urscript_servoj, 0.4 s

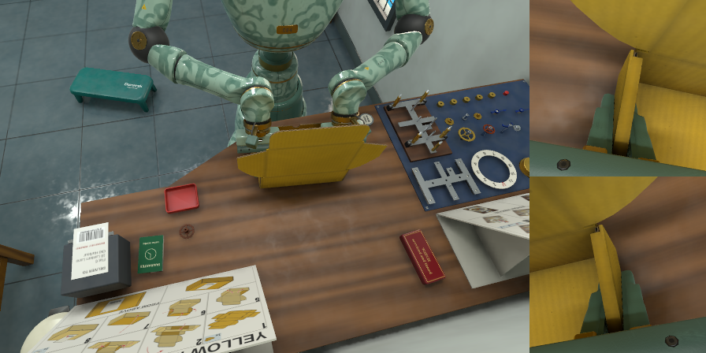R joints 43 26 -71 94 42 -86 93, 499 -117 25, 52 -1 -85, -2 -100 0, 10. L joints 35 21 -59 93 36 -88 83, 503 109 26, 54 1 -84, -1 -100 -2, 10. Torso joints 430. Base. Camera 867 -165 757, -43 7 -90, 12 99 2
servoj([0.7583, 0.4574, -1.2467, 1.6339, 0.7371, -1.5083, 1.6294]) # right
rq_move(232) # right
servoj([0.6058, 0.3751, -1.0307, 1.6226, 0.6255, -1.5443, 1.4457]) # left
rq_move(233) # left
set_torso([0.430])
set_base([0.000, 0.000, 0.0000])

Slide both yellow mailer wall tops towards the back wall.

servoj([0.7522, 0.4649, -1.2503, 1.6455, 0.7041, -1.4966, 1.6338]) # right
rq_move(236) # right
servoj([0.6044, 0.3735, -1.0337, 1.6217, 0.6047, -1.5449, 1.4507]) # left
rq_move(238) # left
